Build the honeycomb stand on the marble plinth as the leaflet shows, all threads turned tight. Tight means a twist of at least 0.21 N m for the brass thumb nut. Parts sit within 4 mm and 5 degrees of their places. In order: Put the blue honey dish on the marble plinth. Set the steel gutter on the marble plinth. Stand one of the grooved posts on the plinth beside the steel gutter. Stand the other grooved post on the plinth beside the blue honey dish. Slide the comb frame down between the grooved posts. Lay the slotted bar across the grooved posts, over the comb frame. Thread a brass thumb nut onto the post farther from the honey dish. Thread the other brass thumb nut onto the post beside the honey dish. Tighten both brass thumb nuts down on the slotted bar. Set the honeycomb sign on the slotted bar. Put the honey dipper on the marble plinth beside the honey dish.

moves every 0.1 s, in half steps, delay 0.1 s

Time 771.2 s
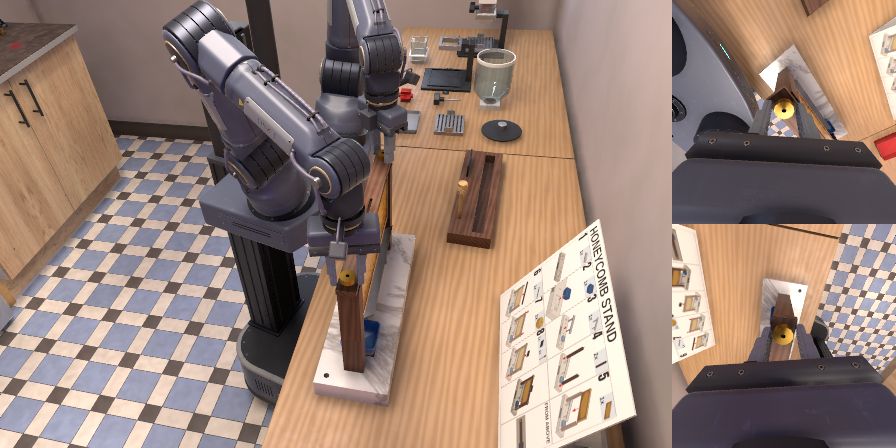C542 R497671399500600500402500478035e444584449 L517671489500600500572500431035e500578558

R498498503500452500500 L499498504498454499500
L498498503
hold
R500498503500502500484 L499500504500500500484
hold
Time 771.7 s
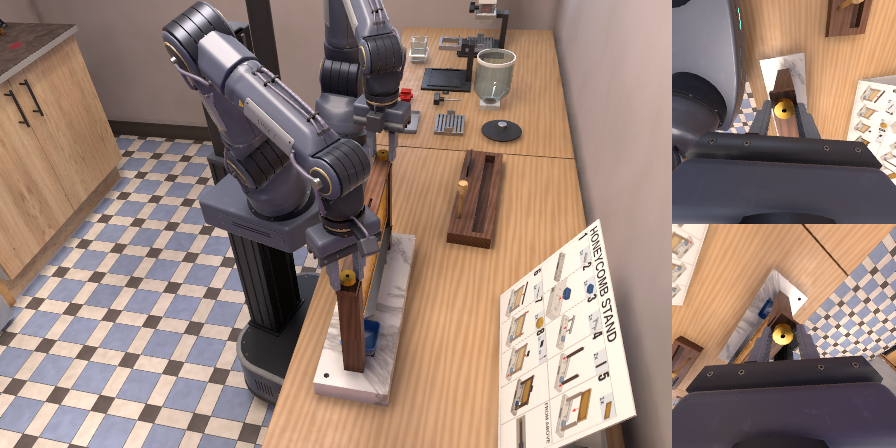C542 R497671399500600500414500450035e444584449 L517671489501600500590499456035e499578558

hold
L499498502
hold
hold
R498496503498522499500 L498498503500524500500
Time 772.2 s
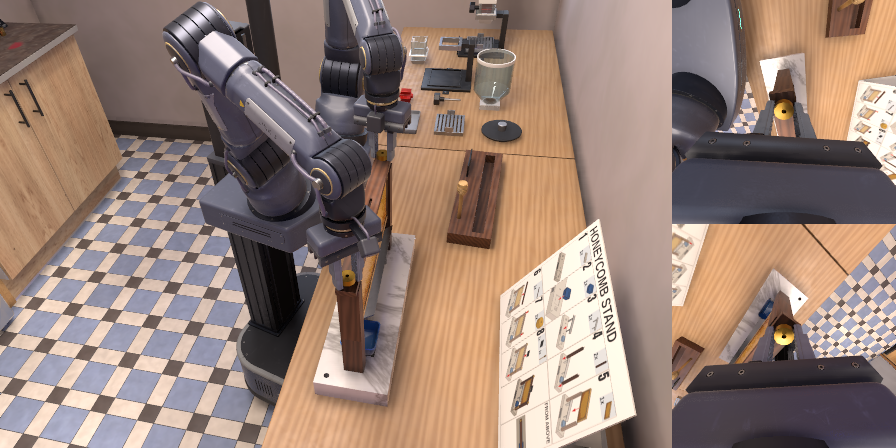C542 R497671399500600500413500450027e444584449 L517671489500600500590500456027e499578558

R498496503498564499500 L498498503500566500500
R499496504500598500500 L499498504500598500500
R499498504500612500500 L500498503500610500500
R499498504500612500500 L500498503500612500500
R498496503500612500500 L498498503500612500500
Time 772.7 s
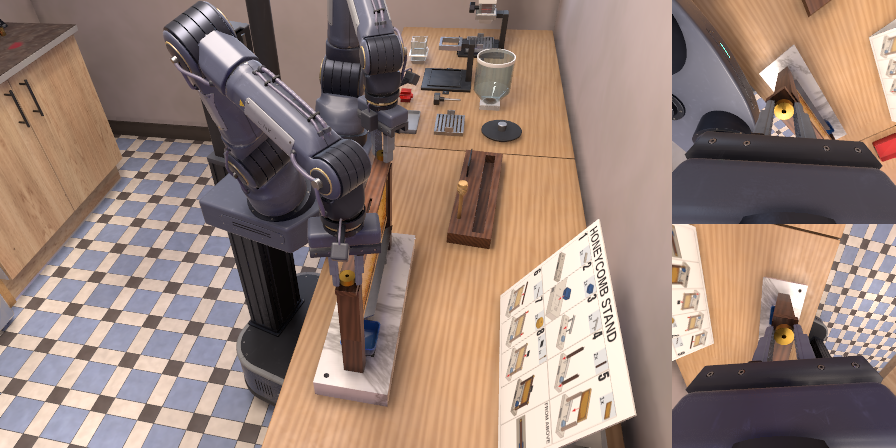C542 R497671399500600500401500516027e444584450 L517671489500600500542500409027e505578559

R498496503500610500500 L498498503500610500500
R499496502500612500500 L498498503500612500500
R499496502499612502500 L498498503500612500500
R499496502499612502500 L499498502500612500500
R498496503497610500500 L500498503500610500500e516504502
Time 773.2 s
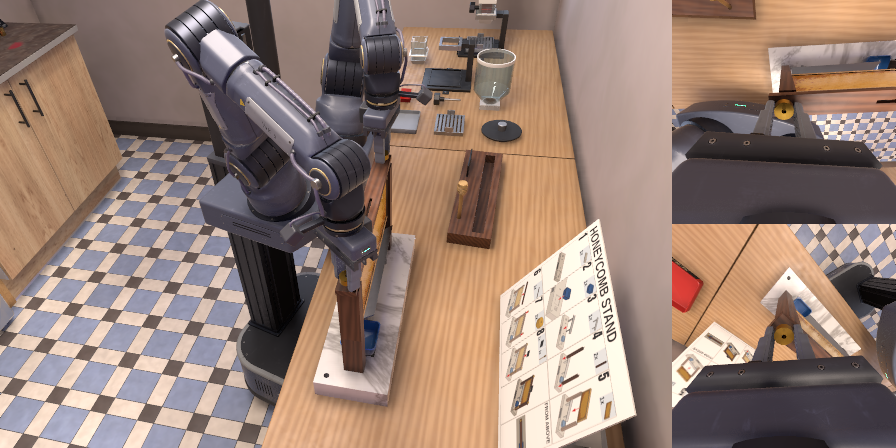C542 R497671399500600500450500586027e445584450 L517671489500600500456500410027e510579560

R498498503498610499500 L500498503500610500500
R499498502498612499500 L498498503500612500500
R499498502500612500500 L498498503500612500500
R500498503500612500500 L499498504500612500500
R499498502499612502500 L499498504500612500500
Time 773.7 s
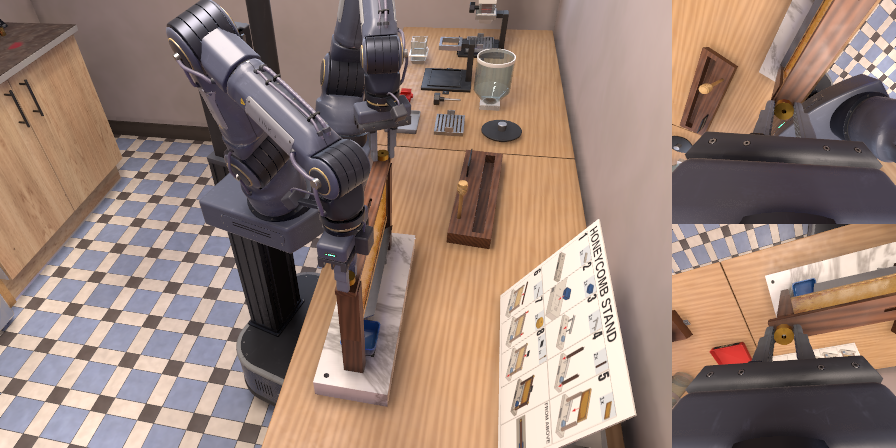C542 R497671399500600500551500586027e445583451 L517671489500600500400500496027e516580561

R498498503499612502500 L499498504498612499490
R499496502500612500500 L499498502498612499500
R498496503497610500500 L499498502500610500500
R499498502499612502500 L499498502501612498500
R498498503500612500500 L499498504498612499500
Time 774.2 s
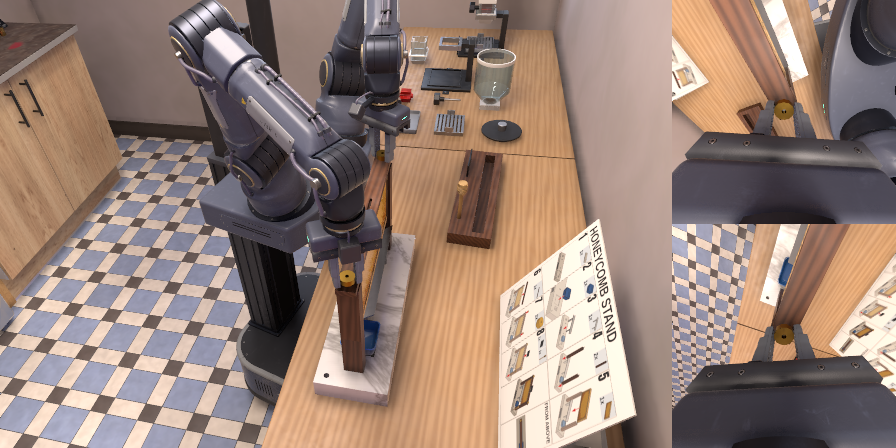C542 R497671399500600500599500514027e446583451 L517671489500600500434500575027e521581561

R498498503500612500500 L499498504498612499500
R498498503500612500490 L499498502498612499500
R500498503500610500500 L499498502500610500500
R500498503500612500500 L499498502500612500500e518506498
R498498503500610500500 L499498502498610499500
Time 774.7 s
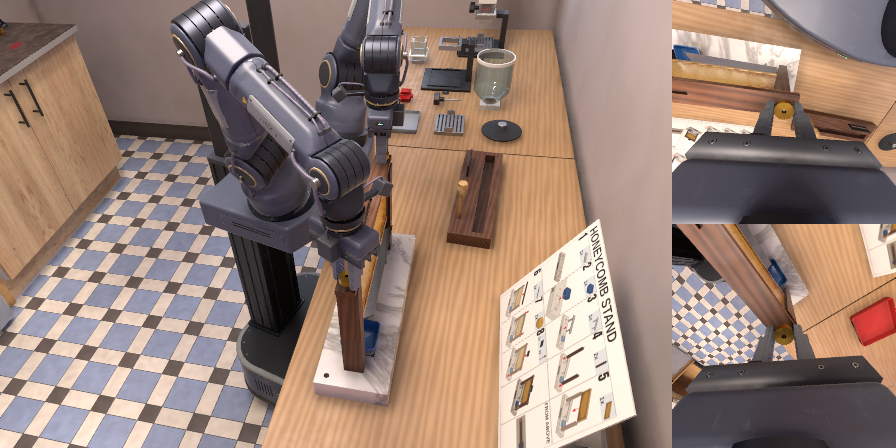C542 R497672399500600500566500425027e447583452 L517671489500600500526500596027e528583561

R498498503498612499500 L499498502498612499500
R498498503497612500500 L499498502500610500500
R500498503499588502500 L499498502500588500500
R499498502500548500500 L499498502500548500500
hold
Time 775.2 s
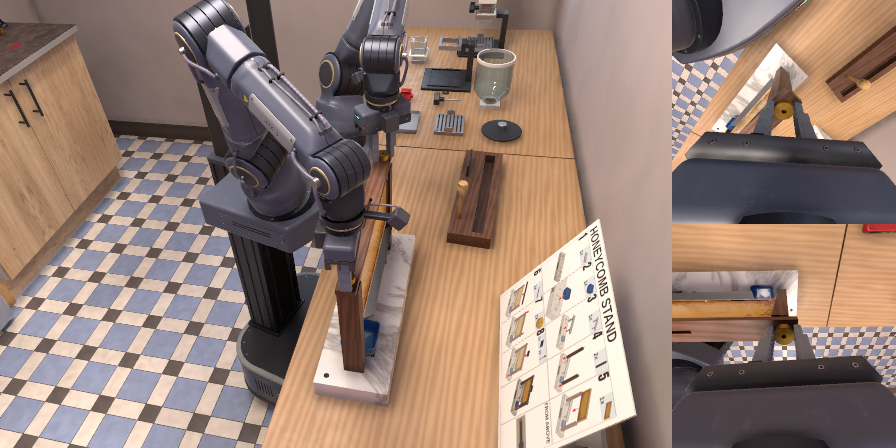C542 R497672399500600500476500403027e448582452 L517671489500600500594500533027e533586561

hold
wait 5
R499498502500500500510 L499498504500500500510
R499498502500500500508 L499498504500500500508
hold
hold
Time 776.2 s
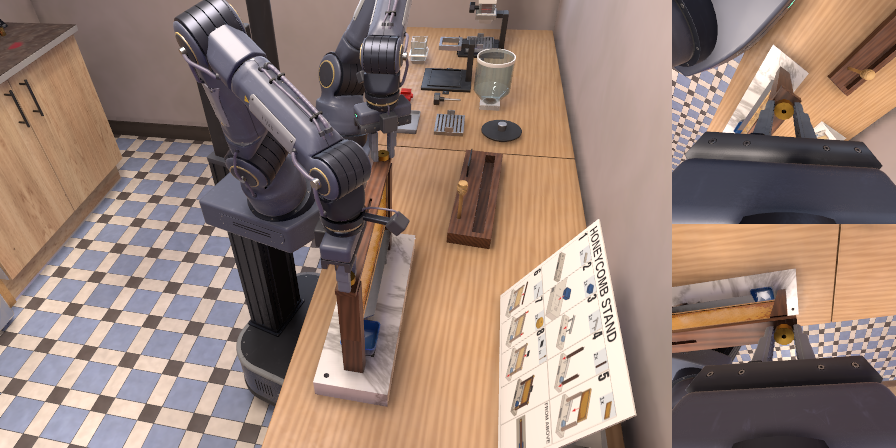C542 R497672399500600501474500403027e448583452 L517671489500600500595500531031e533586561

hold
hold
R499498504498476499500 L499500502500476500500
R499498504498434499500 L499500502500434500500
R498498503500402500500 L499498502498402499500
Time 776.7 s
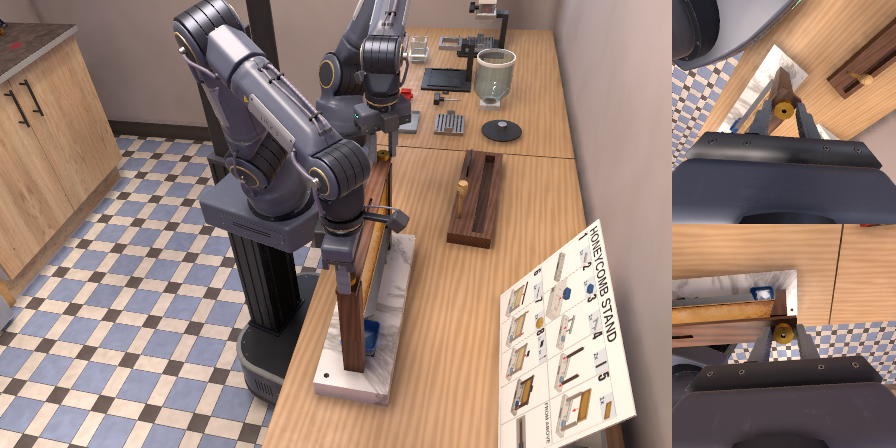C542 R497672399500600500494500400035e447582452 L517671489500600500587500550035e532585561

R499500502500390500500 L498498503498390499500
R499500502500390500500 L498498503499390502500
R500498503500388500500 L500498503499390502500
R499498504500388500500 L500498503500388500500
R500498503500388500500 L499500502500388500500
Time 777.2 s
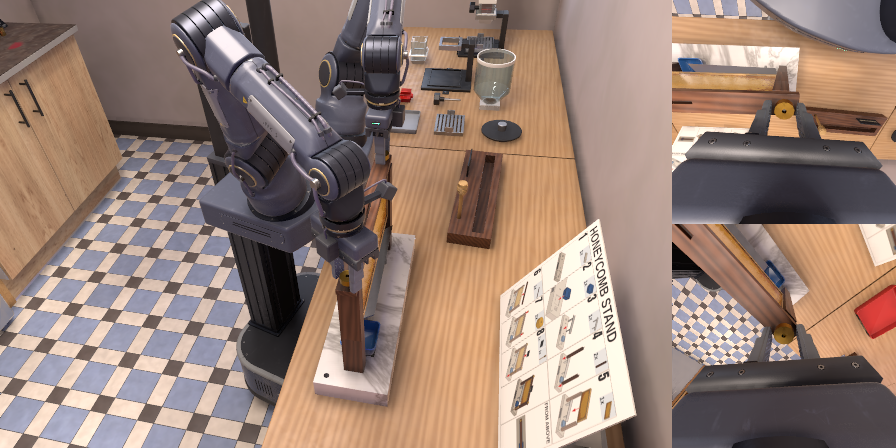C542 R497672399500600500573500432035e447583452 L517671489500600500518500598035e527583561

R499498502500390500500 L499500502500390500500
R499498502500388500500 L500498503500388500500
R498498503500388500500 L499498504500388500500
R498498503500390500500 L498498503500390500500
R499498504500390500500 L498500503500390500500
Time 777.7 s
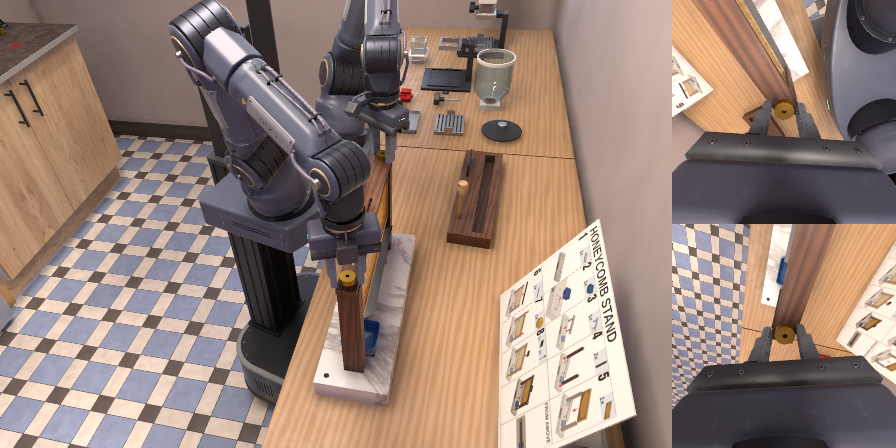C542 R497672399500600500595500532035e446583451 L517671489500600500421500562035e520581561

R500498503500388500500 L499500502500390500500
R500498503500388500500 L500500503500388500500
R499498502500388500500 L500498503500388500500
R498498503500390500500 L498498503498390499500e471494499
R498498503500388500500 L498498503498388499500
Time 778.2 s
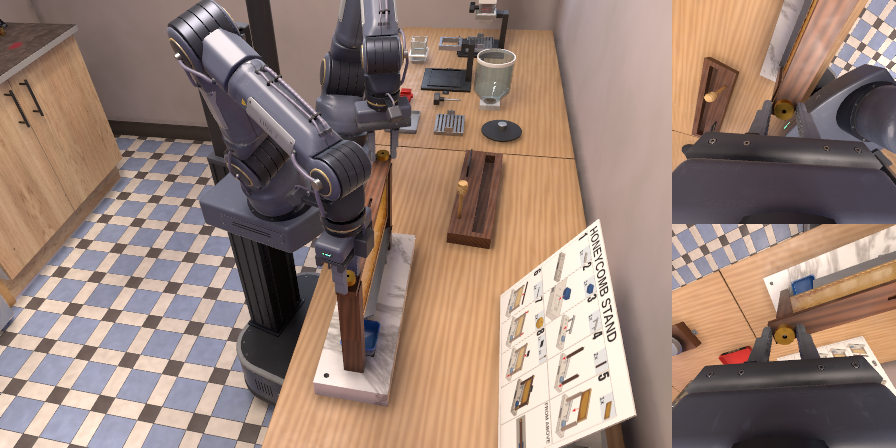C542 R497672399500600500527500596035e445583450 L517671489500600500405500469035e515579560

R499498504498388499500 L498498503500388500500
R500498503498388499500 L500498503499388502500
R500498503500390500500 L500500503499414502500
R498498503500390500500 L499500504500456500500
R498498503500388500500
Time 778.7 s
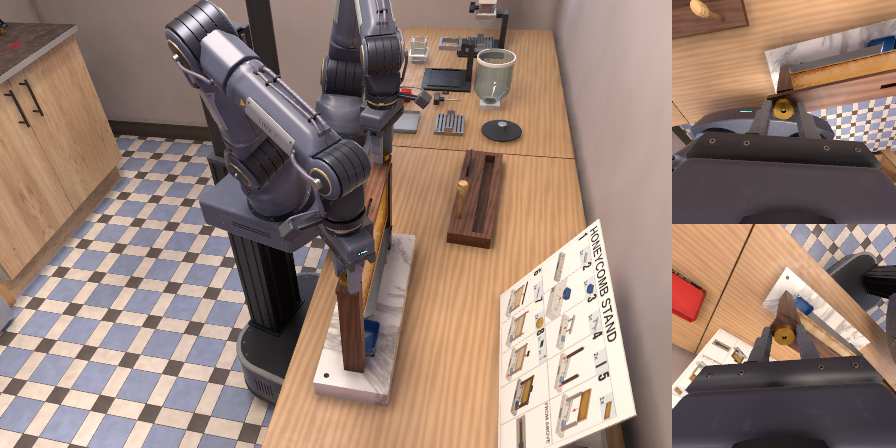C542 R497672399500600500442500582035e445584450 L517671489500600500454500411035e510579560

R498498503500388500500 L498498503500498500500
R499498502500414500500
R500498503500456500500
hold
hold
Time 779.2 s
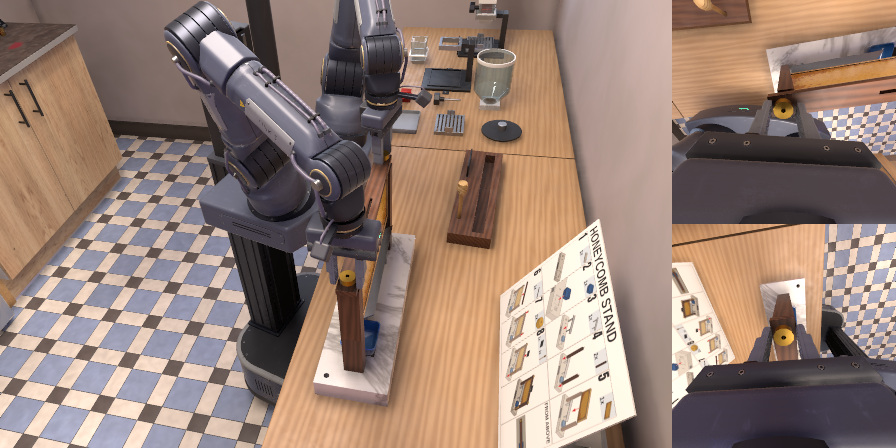C542 R497672399500600500403500525035e445584449 L517671489500600500456500410035e510579560

R498496503498502499484 L500500503500500500484
hold
R498498503500500500500
hold
hold
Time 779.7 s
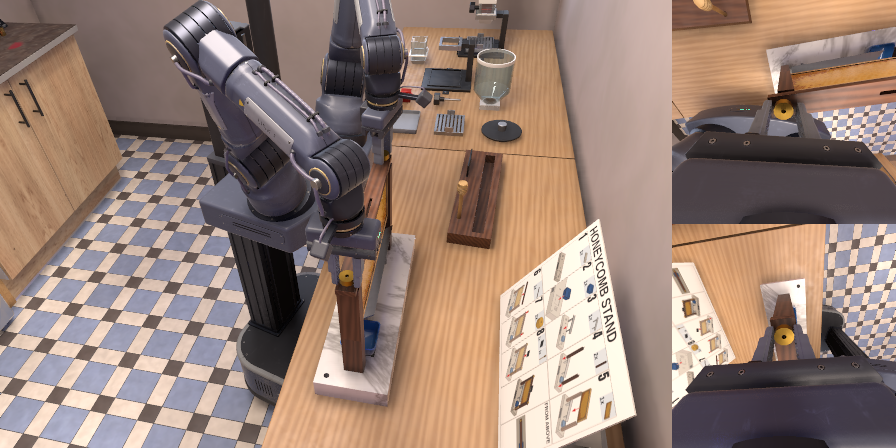C542 R497672399500600500403500525027e444584450 L517671489500600500456500410027e510579560

L498498503
R498500503500524500500 L498498503498524499500
R499500504500566500500 L498498503498566499500
R500500503500598500500 L500498503500596500500
R500500503500610500500 L500498503500608500500
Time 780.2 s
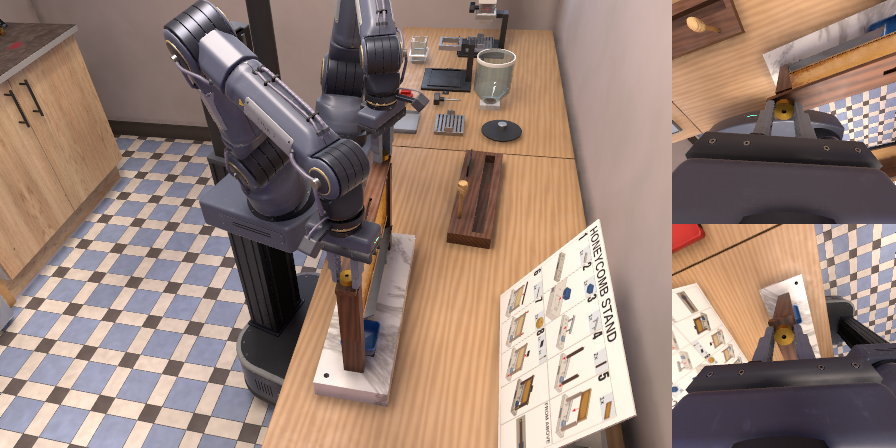C542 R497672399500600500421500561027e444584450 L517671489500600500424500434027e512579560

R499500502500612500500 L499498502500608500500
R498500503500614500500 L498498503500612500500
R499500502500614500500 L498498503500612500500
R499500502500612500500 L498498503500608500500
R499500502500612500500 L498498503500608500500e513504502
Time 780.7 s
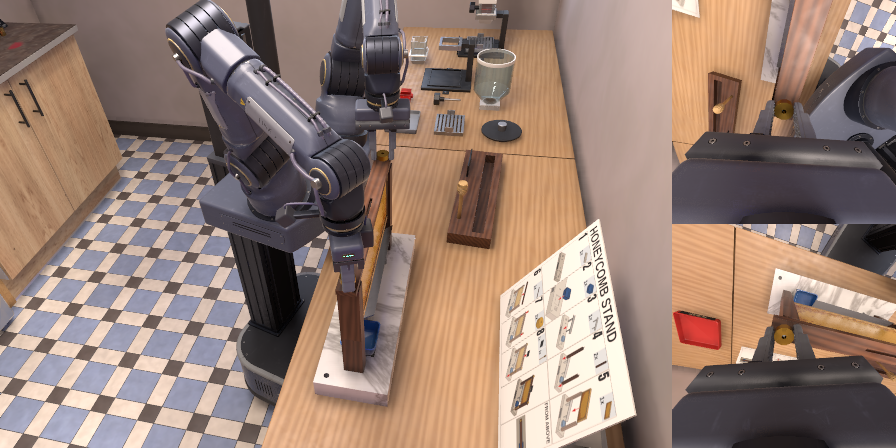C542 R497672399500600500497500600027e445583450 L517671489500600500401500515027e517580561

R499500502500614500500 L500498503500612500500
R499500502500614500500 L500498503500612500500
R499500502499612502500 L500498503498610499500
R499500502499614502500 L498498503498610499500
R499500502499612502500 L498498503498610499500
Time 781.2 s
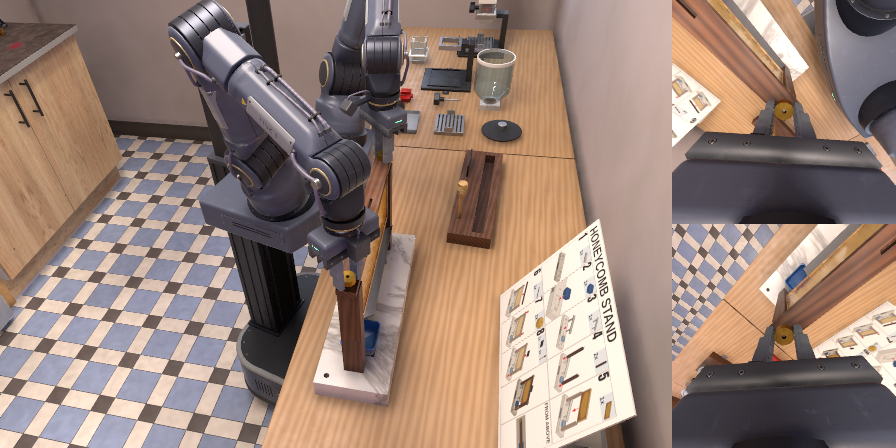C542 R497672399500600500588500548027e446583451 L517671489500600500466500594027e523582561

R499500502498612499500 L499498502498610499500
R499500502497612500500 L499498502498610499500
R497500500499612502500 L499498502498610499500
R497500500500612500500 L499498502500610500500
R497500500500614500500 L499498502500586500500
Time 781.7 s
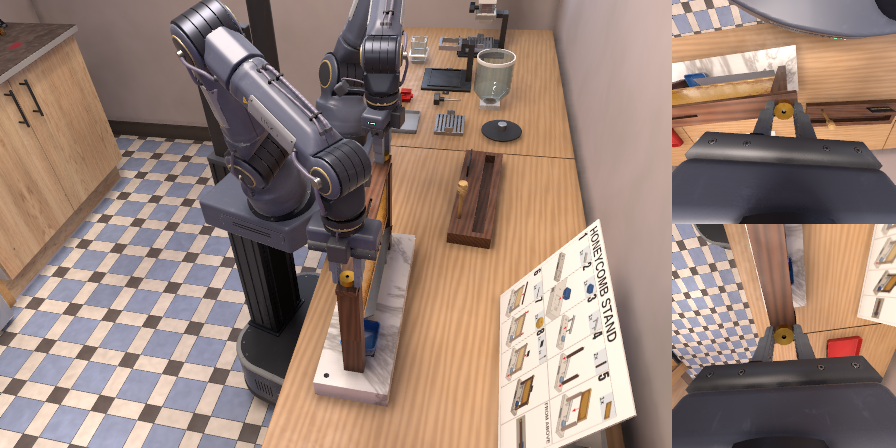C542 R497672399500600500589500454027e447583451 L517671489500600500559500580026e529584561

R497500500500614500500 L499500502500544500500
R498498503500590500500
R498498503500548500500
L499498502500502500490
hold
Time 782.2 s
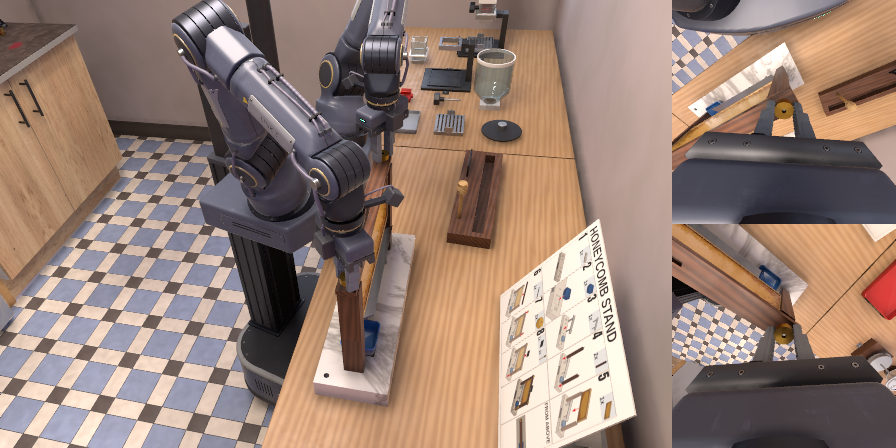C542 R497672399500600500547500412025e447583452 L517671489500600500574500568025e531585561

hold
R498498503500502500490
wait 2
L499498502498522499500
L499498502498540499500
L499498502500536500500
hold
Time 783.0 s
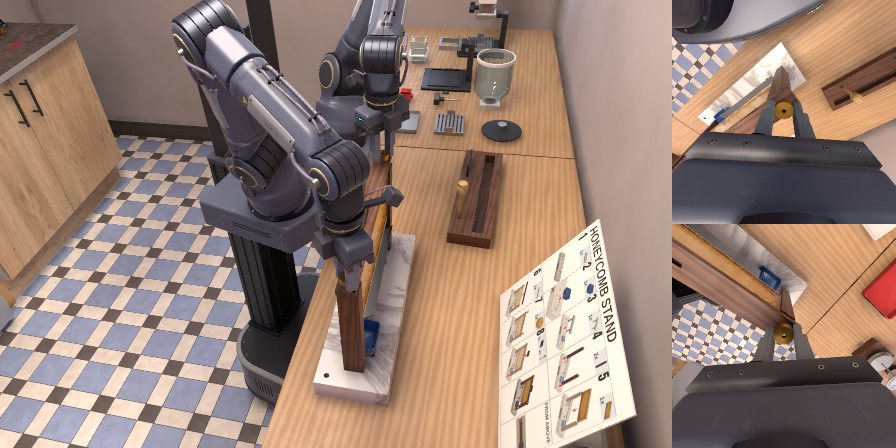C542 R497672399500600500547500412025e447583452 L517671489500600500584500554025e532585561

hold
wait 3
R500498503500502500520 L499498502498502499520
hold
hold
L499498502500502500500
